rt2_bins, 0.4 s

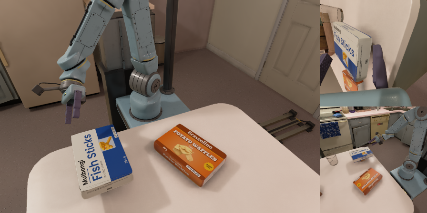R 271 -337 92, 77 -31 -56, -64 -34 -69, 72. Camera 802 -299 519, -70 36 -62, 44 90 3

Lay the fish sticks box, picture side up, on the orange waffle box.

0 131 127 112 170 93 149 0
